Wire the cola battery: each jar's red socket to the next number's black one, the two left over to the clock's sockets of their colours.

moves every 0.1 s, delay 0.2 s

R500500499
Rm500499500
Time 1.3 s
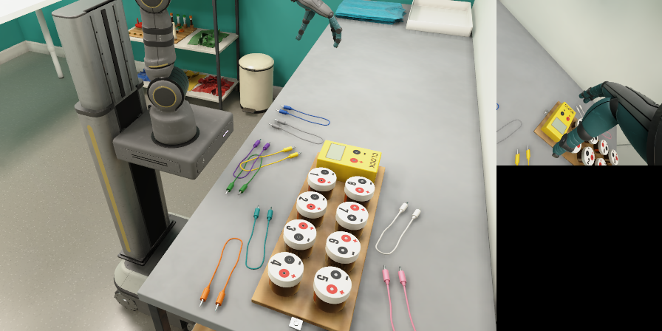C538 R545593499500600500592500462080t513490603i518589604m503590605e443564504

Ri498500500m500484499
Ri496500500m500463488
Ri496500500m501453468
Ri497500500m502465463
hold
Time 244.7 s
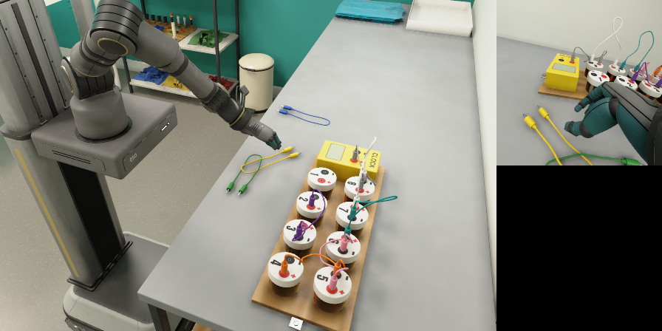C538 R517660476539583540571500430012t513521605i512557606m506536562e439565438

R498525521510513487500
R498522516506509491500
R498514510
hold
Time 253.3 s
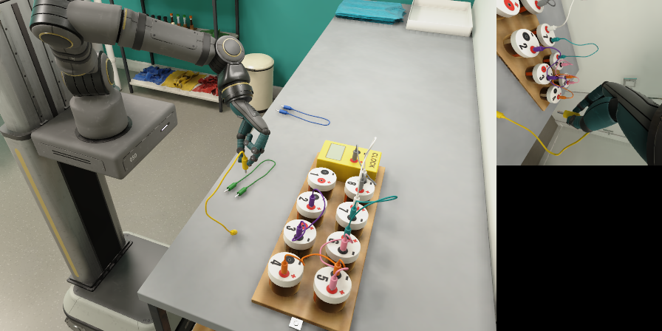C538 R500622408470581450586500449001t514531605i513550606m506538553e415557432

R533543457497492501500e525538483
R534536456498493500500e523537486
R534530455499494500500e522537489
R531525457499495499500
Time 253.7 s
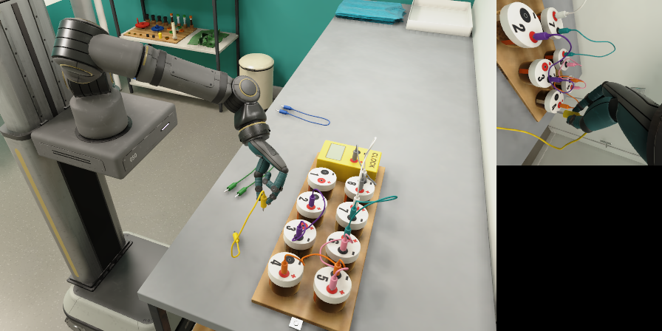C538 R509637395472578444590501456000t515531604i514551606m506538553e424568426

R527523462500496499500
R521522471
R515519479500498499500
R509514487
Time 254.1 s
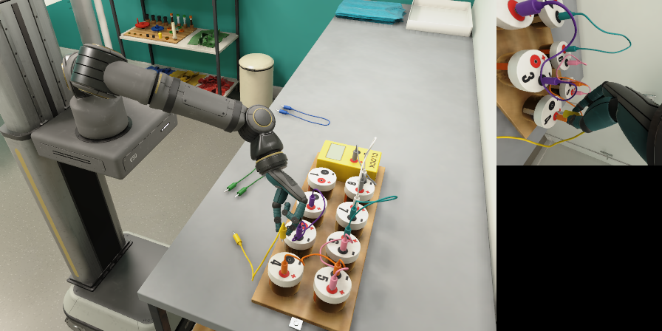C538 R518645382475577442592500461000t515531604i514551606m506538553e431578423

Rt500510497i501488496
Rt500506498i500492497
hold
Rt500507498m500500501
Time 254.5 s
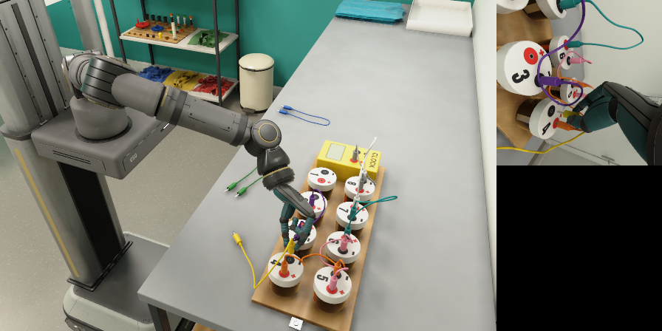C538 R521649378476577441593500462001t515531605i514551606m506538553e434584422

hold
R500500500
R500503500501500502500
R500507501502500503500
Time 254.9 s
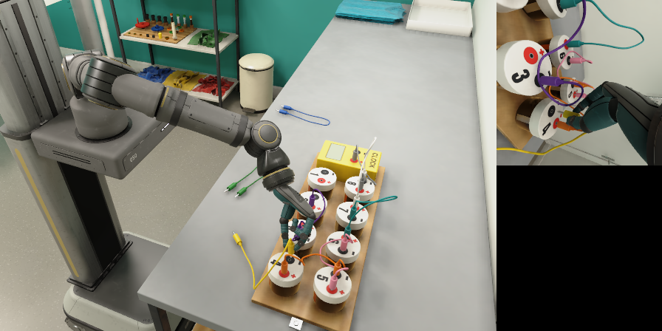C538 R522649378476577441593500462001t515530605i513550605m506537554e434584422

R499509501502500504500
R499509501
R500506501
R500504500
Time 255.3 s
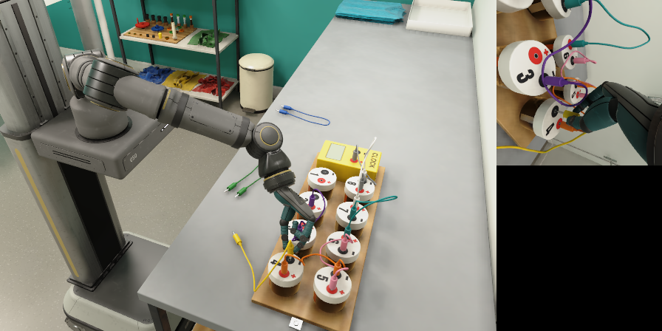C538 R521651378474578443592503462001t515530605i513550605m506538554e435585422

hold
hold
hold
hold
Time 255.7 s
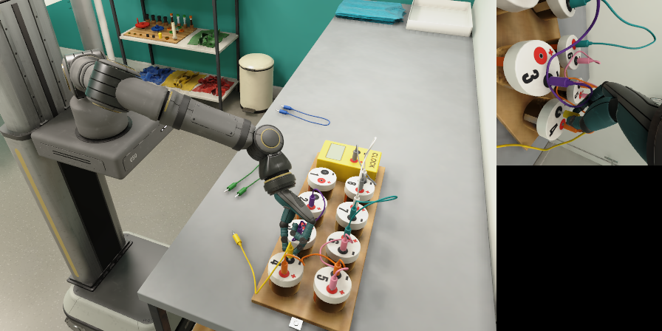C538 R521653378473578443592504462001t515530605i513550605m506538554e436586422

Rt500510497i502491498
R500500500t500513495i502489496
R500504500i502488496m500500499
R500508500i502487495
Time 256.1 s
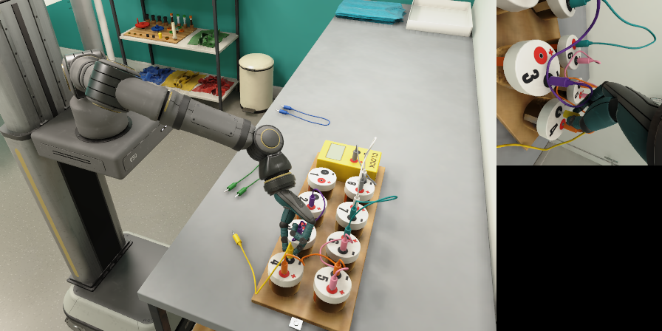C538 R521653378473578443592504462001t514530605i513551606m506538554e436586422

R499510500t500512496
R499509500t500513496i502485495
R499508500501500500500t501516495i502483494
Rt502518493i503481492
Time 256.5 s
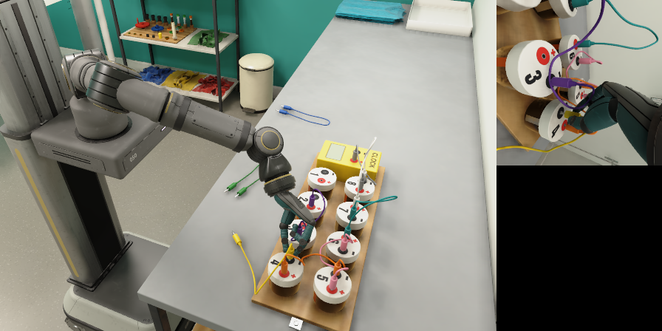C538 R521654378474578443592503462001t513531604i513551606m506538553e436586422

Rt502521491i504478490
Rt503523490i505476489
Rt503525488i505474487
R499503499
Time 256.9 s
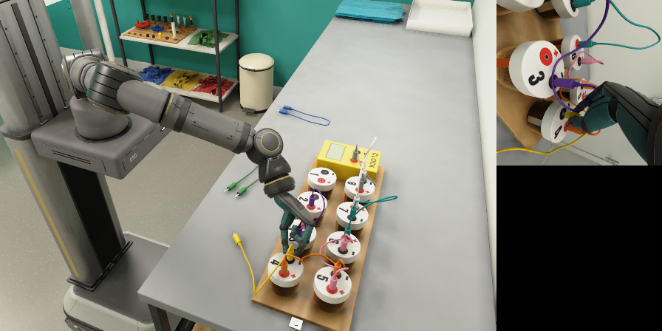C538 R521655379474578443592503462000t512531604i513550606m506537553e436587422

Ri505475488
Rt503517493i504481492m500500502
Rt501502498i501495497m499499503
Rt501491500i500505500m499499507
Rt501490500i500507500m500500505
Rt501490500i500508500m500500503
Rt500495500i500504500m500500502
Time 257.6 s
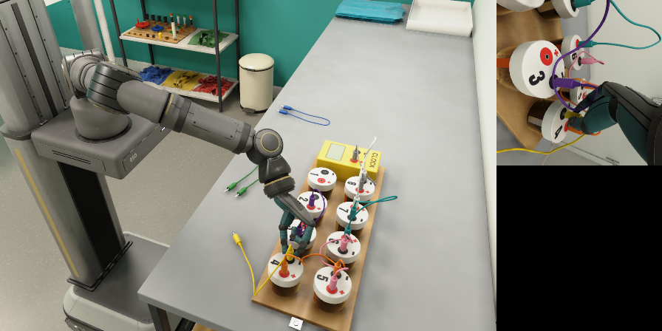C538 R521655379474578443592504462002t512529604i513551605m505536556e436587422

Rt500499500i500501500m500500502
R500499500
R501497502m500500502
R501493504
R502484509
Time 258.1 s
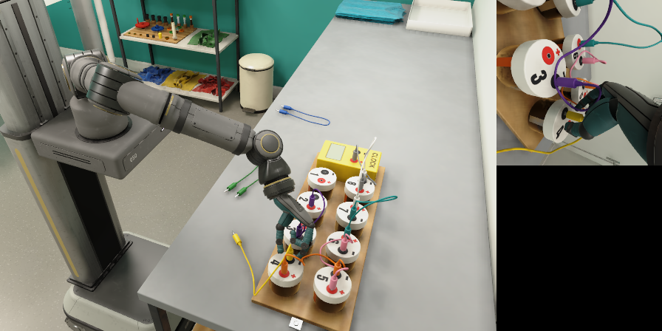C538 R521656378474578443592504462014t513521604i513558605m505537561e436587422

R500475513
R494464518e489477502
R487457522e481470501
R479451523e474464502
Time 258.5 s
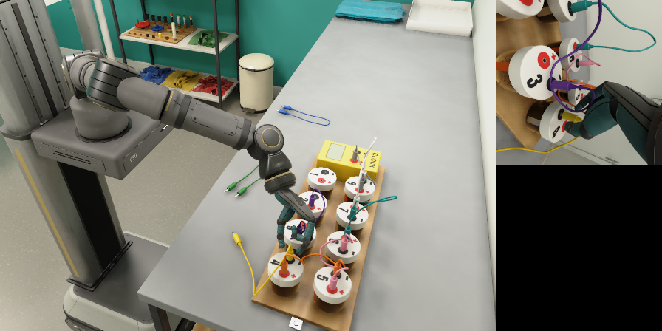C538 R522652380474578443592504462013t513521604i513558605m505536562e436585423

R475450522e471461504
R477452517e474465507
R483457512e480473507
R491469506
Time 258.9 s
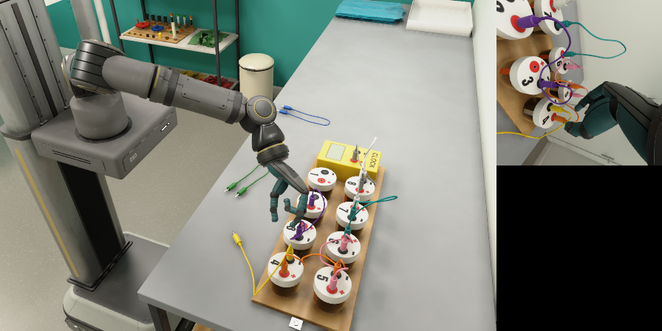C538 R517639387474578443593503462013t513521604i513558605m505536562e430575423

hold
hold
hold
hold
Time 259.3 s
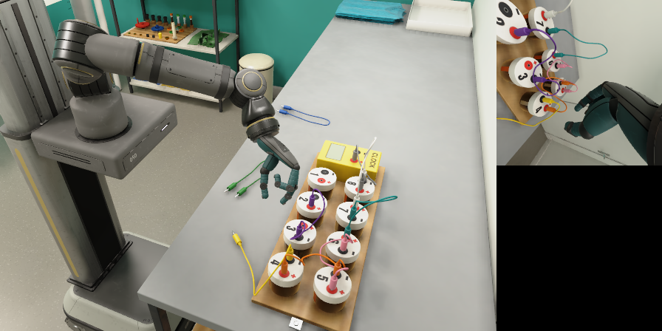C538 R513628390474578443593504462013t513521604i513558605m505536562e424568425

hold
R500500500 B503496500
B510487500
B520474501
B526467501
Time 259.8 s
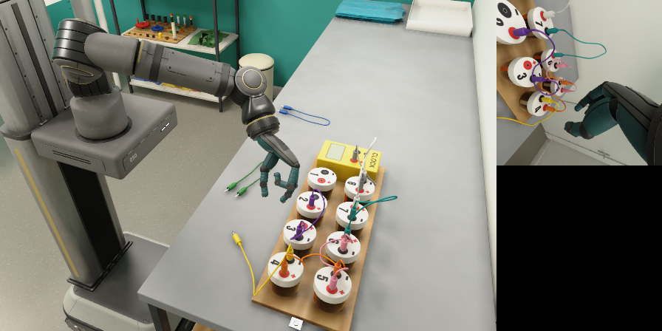C538 R513627390474578443592504462013t513521604i513558605m505536562e425568425

B526467501
B518477500
hold
hold
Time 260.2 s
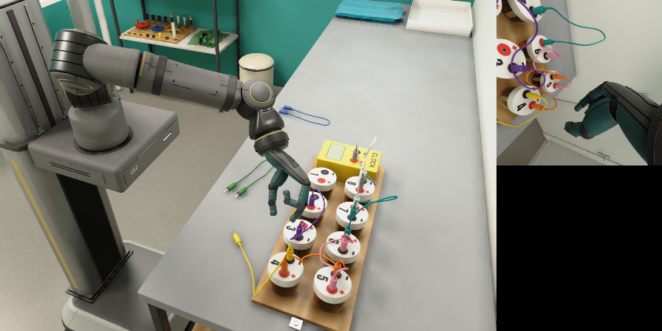C538 R517628376474578444593504462013t513521604i513558605m505536562e428568411

hold
hold
hold
hold
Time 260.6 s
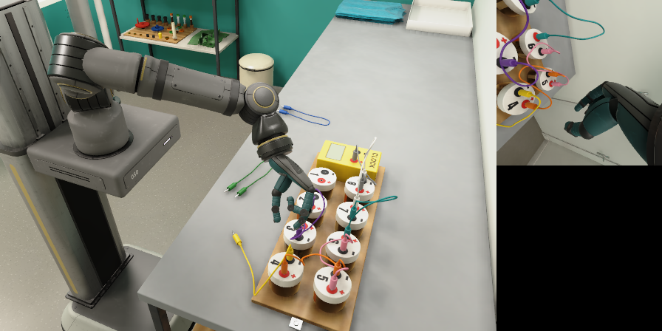C538 R518627374474578443593504462013t513521604i513558605m505536562e429568408

hold
R499501501499497500500
R497503502499492500500
R495507504498485500500
R492510505498478500500
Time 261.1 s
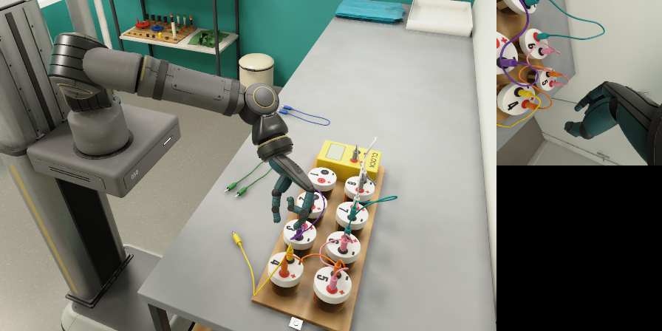C538 R518627373474578443593504463013t513521604i513558605m505536562e429568408

R490514507498472500500
R488516508498468500500e464498491
R487517510500466500500e463501490
R487518510502467500500e467498494
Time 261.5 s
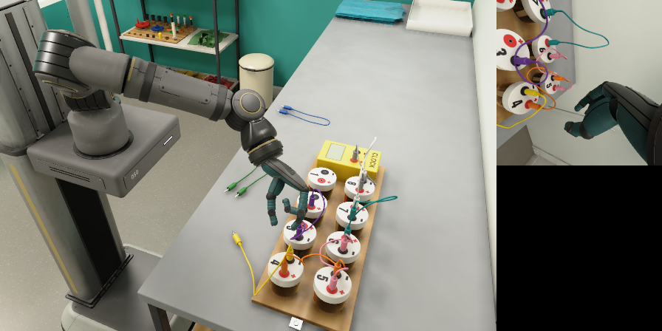C538 R517630375485577437598503481013t513521604i513558605m505536562e423566407

R488518510504469500500e477490503
R489522511506472501500e493479515
R491528512507476503500e521466535
R492517507506482502500e539457555
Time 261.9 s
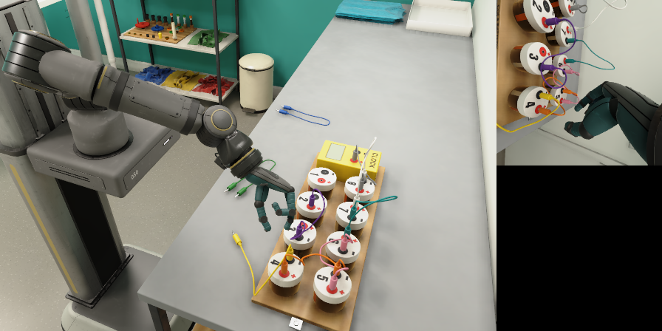C538 R513635378507577437599503515013t513521604i513558605m505536562e413565406

R494504502505487500500e540462556
R494495499505490499500
R493499501508489501500
R491508504511487504500
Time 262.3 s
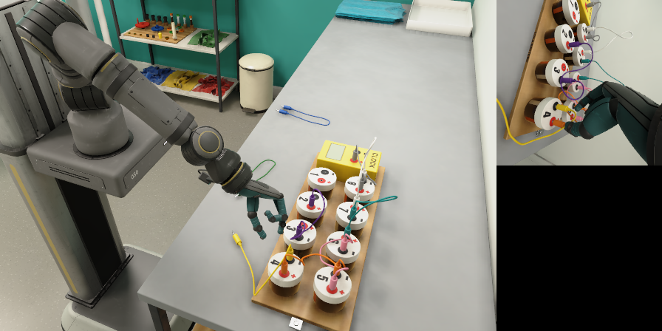C538 R512642381519581444593504537013t513521604i513558605m505536562e421555417

R491514506513487507500
R490516507515487509500
R491515506517489511500
R491515505519491513500
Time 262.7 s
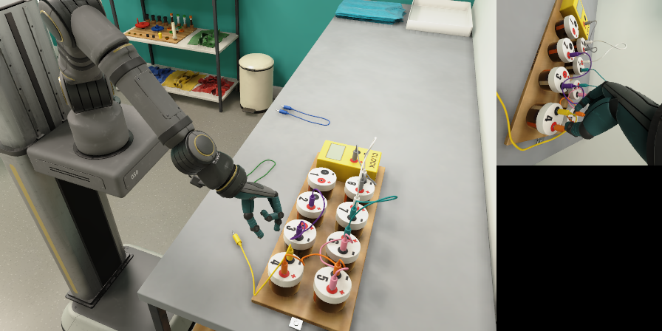C538 R510643382524586455587501549013t513521604i513558605m505536562e427552423

R492514505520494515500
R492514505521496516500
R493513505523499517500
R493513505524501518500
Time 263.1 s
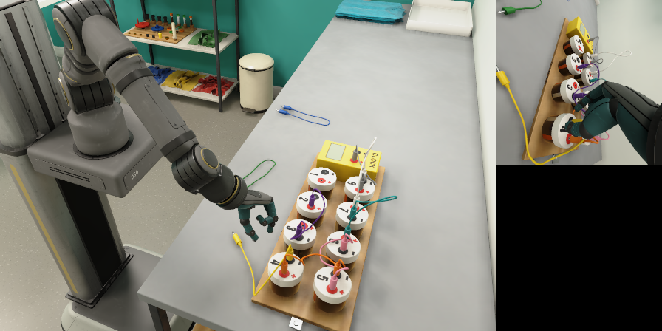C538 R507648384517595474581501558013t513521604i513558605m505536562e432556421

R494514505526504519500
R494514505528506520500
R494517505529508520500
R494519505530510520500
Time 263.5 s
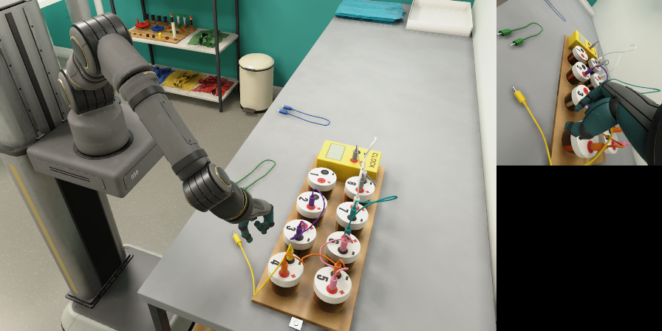C538 R504652387500600499581500558013t513521604i513558605m505536562e438564417

R493524505528510518500
R493529505525510515500
R493532505520509511500
R493532505515507508500
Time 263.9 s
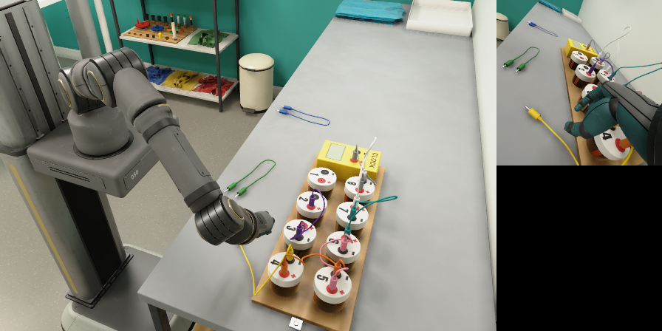C538 R502658390482593531586500551013t513521604i513558605m505536562e444578411

R495524504
hold
R499506501
hold
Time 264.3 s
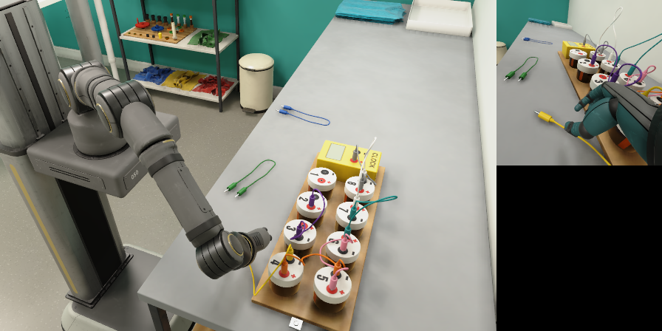C538 R500667392476584549590500544013t513521604i513558605m505536562e445590407

hold
hold
R498502505502500501500
R494505512504500502500
R490511521506500503500
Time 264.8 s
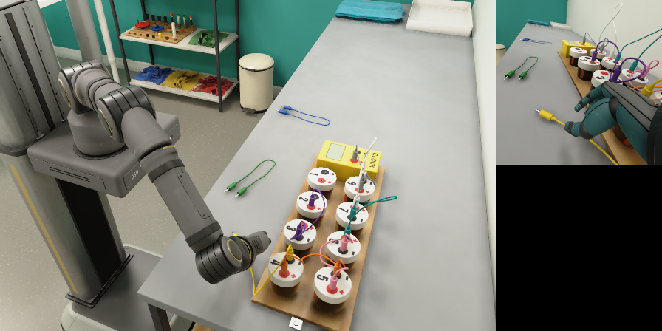C538 R499668392476583550590500543013t513521604i513558605m505536562e445591407

R487515526507501504500
R487518525507501503500
R490519521
R493518514503500501500
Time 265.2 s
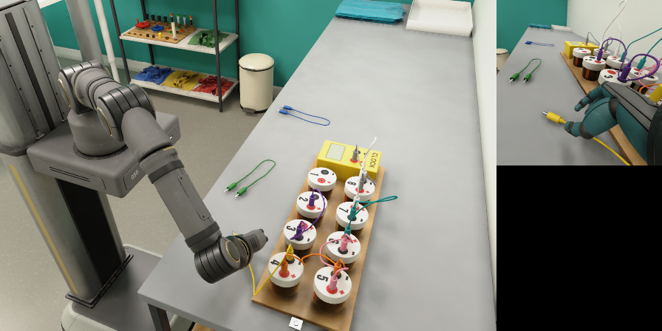C538 R497671397474580554590500543013t513521604i513558605m505536562e445591407

R495516509
R497511506
hold
R499503501
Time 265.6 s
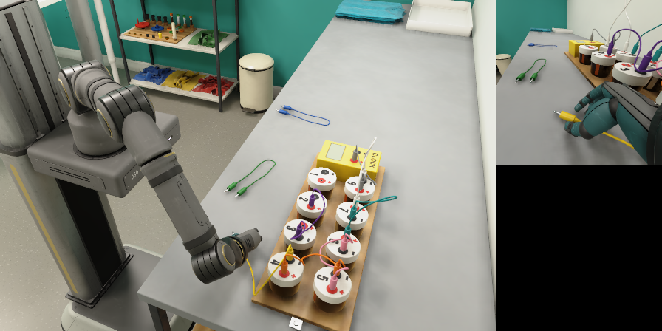C538 R495676403473577558590500543013t513521604i513558605m505536562e445591406

Rt499506499i500494499
Rt500515496i501486496m500500498
Rt501523492i503478492m500500497
R500502500t500516495i502485495
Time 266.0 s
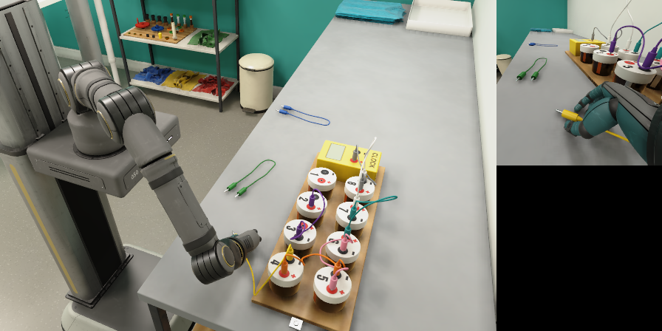C538 R494677403473577558590500543010t514523604i513555605m505536562e445592406

Rt499507498i501492498m500500497
hold
Rt499508498m500500497
Rt499510497i501491497
hold
Ri501490497m500500498
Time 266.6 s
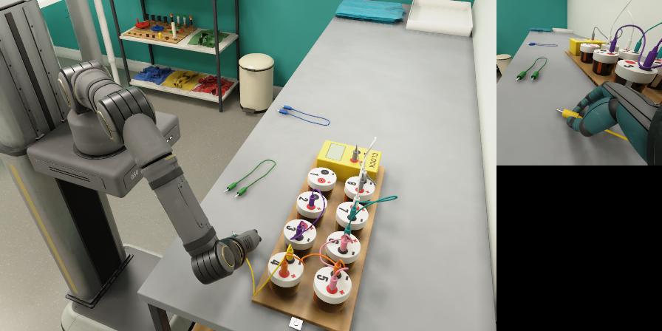C538 R494677403473577558590500543001t515529603i514549604m506536556e445592406

R500499500
R500495500499501500500
R500487500497503499500m500501498
R502477500495506498500t501511497i502489496
R505467500490511496500t500507499i501493498e490450513
R509459500485516494500t500503500i500497499e486438520
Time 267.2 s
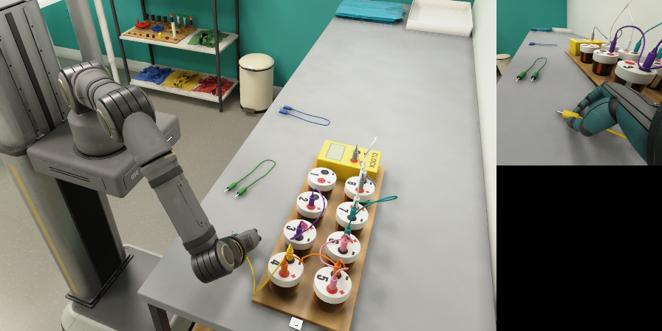C538 R494677403473577558591500542001t514529603i513549604m506537554e445590406

R514453501479520493500
R517450502474523493500t501504499i501496499
R519449502471522494500t501506498i501494498
R520449503469519495500t501508497i501493497
